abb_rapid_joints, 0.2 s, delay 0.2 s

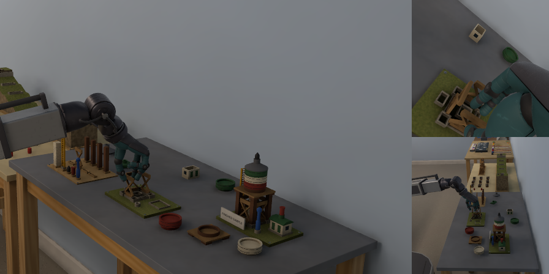R joints 21 102 118 9 -68 -13, 699 -211 74, -3 3 -100, 99 -16 -4, 21, tips 15 29 122, 24 65 123, 6 65 123, -8 31 78, -18 32 70. Torso joints 512. Base. Camera -337 -1490 678, 69 67 -28, 70 -71 5
MoveAbsJ [21.5,102.1,118.2,8.7,-68.4,-12.6], vmax, fine, tool0;
g_MoveTo 21.1;
Set_thumb [15.2,29.2,122.2];
Set_index [23.8,65.4,123.3];
Set_middle [6.0,65.2,122.5];
Set_ring [-8.4,31.1,78.5];
Set_little [-18.1,32.0,70.4];
Set_torso [512.2];
Set_base [0.0,0.0,0.0];

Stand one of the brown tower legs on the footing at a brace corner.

MoveAbsJ [21.5,105.2,126.0,8.6,-71.5,-12.2], vmax, fine, tool0;
g_MoveTo 21.0;
Set_thumb [15.3,29.2,122.2];
Set_index [23.8,65.6,122.4];
Set_middle [6.0,64.9,122.5];
Set_ring [-8.4,31.0,78.1];
Set_little [-17.8,32.4,71.1];
